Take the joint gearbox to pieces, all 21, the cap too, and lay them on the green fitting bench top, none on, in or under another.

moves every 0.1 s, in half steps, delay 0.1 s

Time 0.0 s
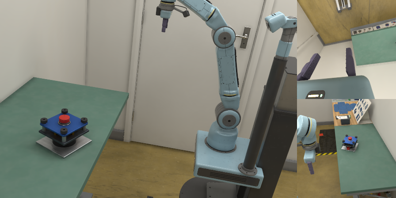C525 R525592619500600500484500401072e591588614

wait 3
R500502500e509488500
Re514480498
Re516474499
Re516472499
Re518470500
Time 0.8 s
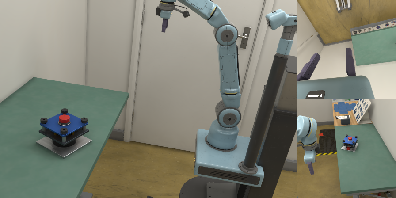C525 R525592618500600500484500401072e595583614

Re519466498
Re521462499
Re521458499
Re519456498
Re519456498
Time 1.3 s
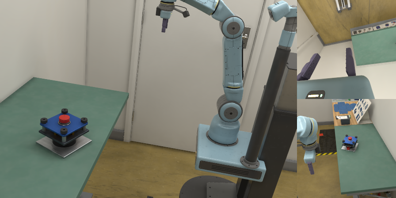C525 R525592618500600500484500401072e600572614

Re516458499
Re514458498
Re514458498
Re512458499
Re509458500
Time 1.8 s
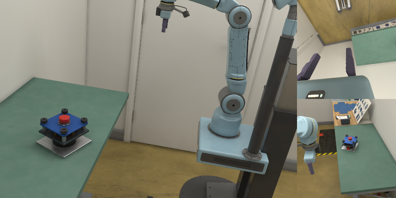C525 R525592618500600500484500401072e604561613

Re509458500
Re507458499
Re507458499
Re504458500
Re504458500
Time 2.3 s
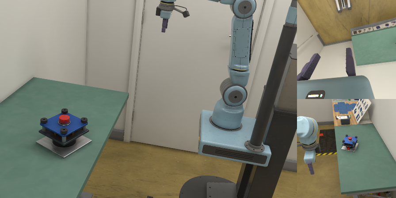C525 R525592618500600500483500401072e606549613

Re503458499
R500498500e502460501
Re500468500
Re500476500
Re500482500
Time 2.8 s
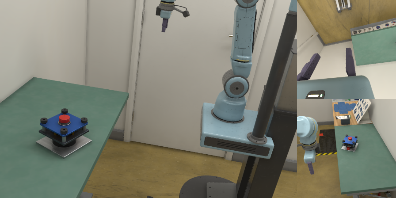C525 R525592619500600500483500401072e606540613

hold
Re500490500
R500498500
hold
hold
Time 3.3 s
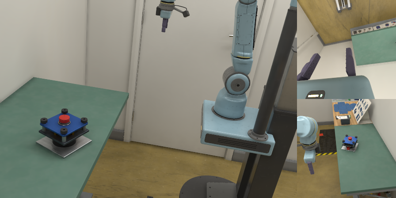C525 R525592618500600500483500401072e606537613

hold
B501500501
B505500508
B513500521
B523500535
B533500549
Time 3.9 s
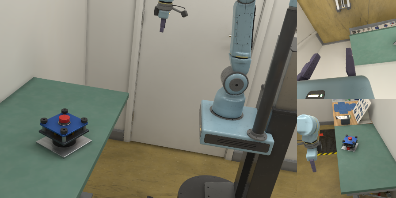C525 R519592613500600500489500401072e601538612

B541498560
B546495568
B548493573
B547492572
B545489570
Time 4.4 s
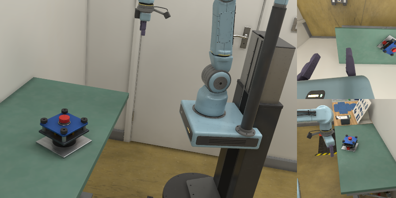C525 R498592590500600500514500401072e577538609

B541487565
B534487555
B526489544
B518492530
B509495516
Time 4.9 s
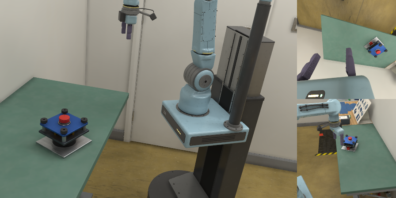C525 R486592573500600500533500406072e560538607

hold
hold
hold
hold
hold
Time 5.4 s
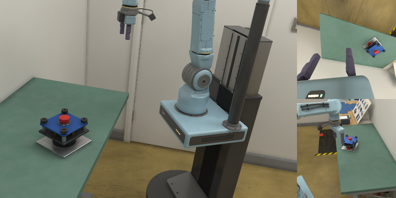C525 R486592573500600500533500406072e560538607

R497500496500500500461
R482506478
R464512456
R446522436500498500500
R438530426500496500500
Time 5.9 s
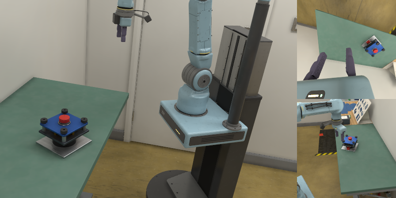C525 R479594564500600500534500406039e551539603

R436538422500496500500
R436540422500496500500
R437540423499494502500
R439544424499494502500
R440548426500494500500
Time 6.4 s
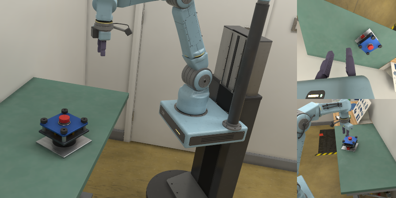C525 R462605543500600500539500408033e530548588

R439550428500494500500
R441554429499494502500
R443560430499494502500
R446566434
R448570437499496502500
